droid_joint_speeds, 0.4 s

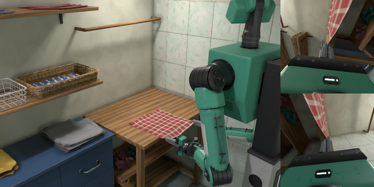R joints -23 -5 2 93 -32 22 -63, 483 -202 12, 99 14 1, -1 -1 100, 2. L joints -19 3 -34 89 -117 -48 26, 439 89 9, 99 15 1, 1 0 -100, 2. Torso joints 749. Base. Camera -572 1099 894, 73 -57 -38, -62 -78 0

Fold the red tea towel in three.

[-0.22, 0.05, -0.04, 0.21, -0.01, -0.10, 0.05, 1.00, -0.21, -0.02, 0.00, 0.17, 0.01, 0.04, -0.10, 1.00, 0.000, 0.000, 0.000, 0.000]
